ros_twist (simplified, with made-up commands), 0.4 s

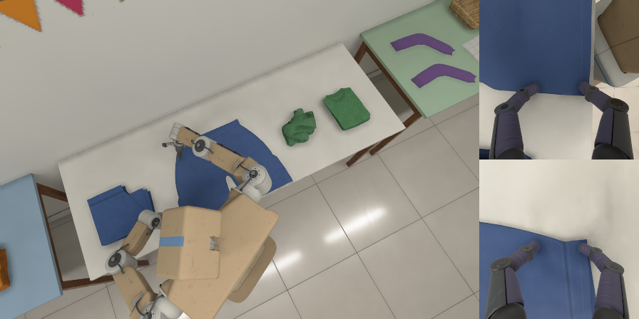R 542 -276 17, 18 18 -97, 72 -69 1, 64, tips 0 -40 146, 0 40 146. L 266 2 16, -13 -23 -97, -88 48 0, 64, tips 0 41 146, 0 -40 146. Base. Camera -96 -38 1512, 21 -25 -94, -81 -58 -2

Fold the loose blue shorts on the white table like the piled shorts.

right_twist: {linear: {x: 0.003, y: 0.000, z: -0.003}, angular: {x: 0.00, y: 0.00, z: 0.00}}
right_gripper: {position: 0.020}
right_thumb: {thumb_x: 0.000, thumb_y: 0.031, thumb_z: -0.006}
right_index: {index_x: 0.000, index_y: -0.037, index_z: -0.005}
left_twist: {linear: {x: 0.000, y: 0.000, z: 0.000}, angular: {x: 0.00, y: 0.00, z: 0.00}}
left_gripper: {position: 0.016}
left_thumb: {thumb_x: 0.000, thumb_y: -0.034, thumb_z: -0.008}
left_index: {index_x: 0.000, index_y: 0.041, index_z: -0.008}
cmd_vel: {linear: {x: 0.000, y: 0.000}, angular: {z: 0.000}}
